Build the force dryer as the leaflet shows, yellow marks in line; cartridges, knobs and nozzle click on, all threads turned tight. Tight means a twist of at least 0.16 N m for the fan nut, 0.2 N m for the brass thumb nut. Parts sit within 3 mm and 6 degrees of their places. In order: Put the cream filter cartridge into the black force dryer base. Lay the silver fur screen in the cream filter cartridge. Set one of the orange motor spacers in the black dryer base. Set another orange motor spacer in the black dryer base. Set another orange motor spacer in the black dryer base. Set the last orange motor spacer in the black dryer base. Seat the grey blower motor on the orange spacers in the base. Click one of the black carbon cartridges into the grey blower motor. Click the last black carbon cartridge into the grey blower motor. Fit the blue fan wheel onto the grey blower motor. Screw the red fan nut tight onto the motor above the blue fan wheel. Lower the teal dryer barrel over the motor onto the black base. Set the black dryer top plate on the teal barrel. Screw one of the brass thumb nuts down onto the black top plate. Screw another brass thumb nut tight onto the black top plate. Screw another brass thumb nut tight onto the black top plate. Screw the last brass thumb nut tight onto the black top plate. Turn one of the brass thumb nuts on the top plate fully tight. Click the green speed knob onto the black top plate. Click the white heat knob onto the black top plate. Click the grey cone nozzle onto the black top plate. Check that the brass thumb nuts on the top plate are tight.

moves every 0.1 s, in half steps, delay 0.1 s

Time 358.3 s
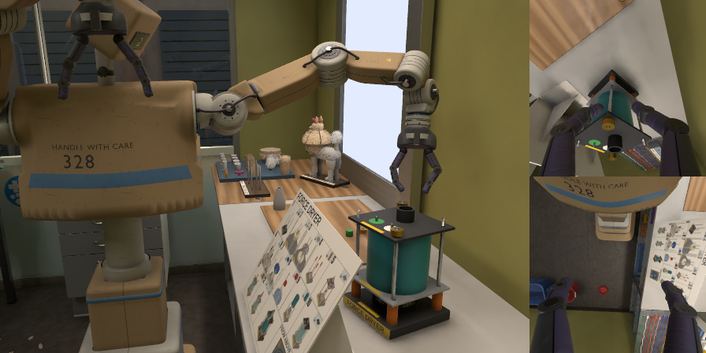C515 R431515456500600500599500517126t500426646i500574647e373478474 L595585521494595469598500480041t500529646i500472646e543511552

L526570571492436498500
L524574569492436498500
L524578567492436496500
L524578567492436496500
L524578565492436494500
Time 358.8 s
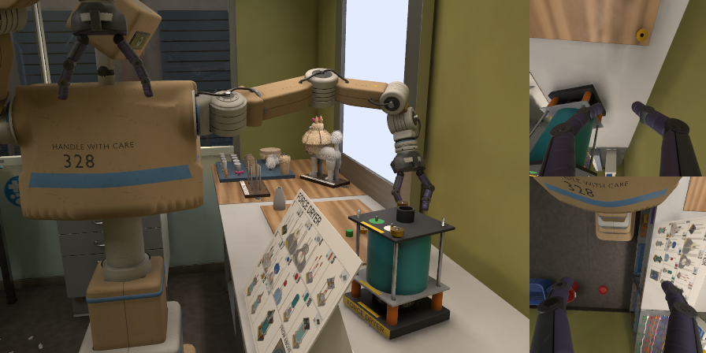C515 R431516456500600500599500517126t500426646i500574647e373478474 L603605538514592463593500537041t500529646i500471646e538528570

L524580567494436494500
L522578561494440494500
L522578557496444492500
L513568540498462494500
L505552520500482496500
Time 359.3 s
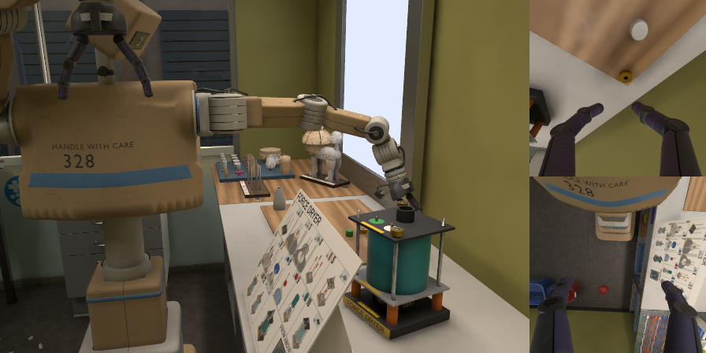C515 R431516456500600500599500517126t500426646i500574647e373478474 L610627554536589472561500579041t500529646i500471646e532545577

L500528508500494498500
hold
hold
hold
L498512500t500498500i500503500
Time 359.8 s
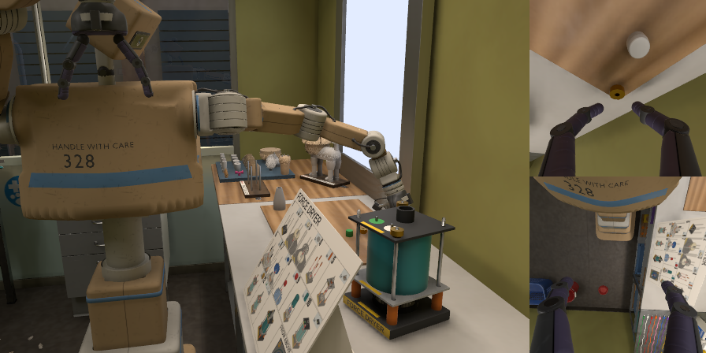C515 R431516455500600500599500517126t500426646i500574647e373478474 L611632556539588473557500582041t500529646i500471646e532548576

L498528500t500492498i500511498
L498532498t500496499i500504499
L498528498t500490497i500513496
L498516500t500503501i500496501
hold
